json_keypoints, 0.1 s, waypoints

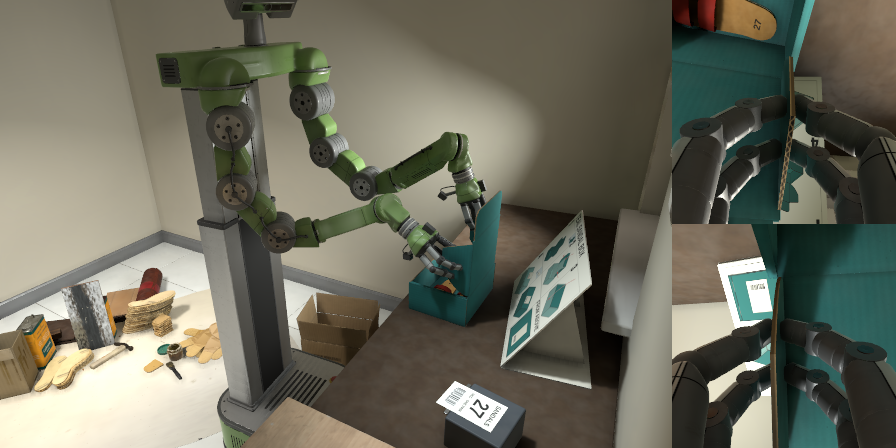R 624 -14 165, 85 -14 -51, 16 99 1, 0, tips 19 -10 146, 18 4 145, -18 6 145, -18 -8 146. L 646 186 209, 39 2 -92, -4 100 0, 0, tips 19 10 146, 18 -4 145, -18 -7 145, -18 7 146. Base. Camera 868 -1072 768, -45 80 -40, 88 47 -5
{"right": {"points": [521.8, 2.0, 225.8, 622.3, -24.1, 164.8, 625.6, -4.4, 165.0], "thumb": [18.5, -10.3, 145.9], "index": [18.4, 3.5, 144.7], "middle": [-18.4, 5.6, 145.4], "ring": [-18.4, -8.4, 146.2]}, "left": {"points": [599.6, 184.2, 319.5, 645.4, 196.4, 208.8, 646.2, 176.4, 208.8], "thumb": [18.9, 9.8, 146.3], "index": [18.4, -4.1, 144.6], "middle": [-18.4, -7.3, 145.5], "ring": [-18.4, 6.7, 145.6]}, "base": [0.0, 0.0, 0.000]}

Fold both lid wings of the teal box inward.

{"right": {"points": [520.6, 22.9, 217.7, 620.8, -12.8, 161.2, 625.9, 6.5, 161.7], "thumb": [18.3, -0.2, 141.6], "index": [18.4, -8.5, 138.6], "middle": [-18.4, -6.6, 139.7], "ring": [-18.4, 7.7, 138.9]}, "left": {"points": [591.3, 172.3, 314.5, 640.6, 187.7, 205.8, 643.2, 167.9, 206.0], "thumb": [18.8, 0.1, 142.3], "index": [18.4, 8.3, 138.5], "middle": [-18.4, 4.8, 139.2], "ring": [-18.4, -8.1, 138.8]}, "base": [0.5, 0.8, 0.000]}
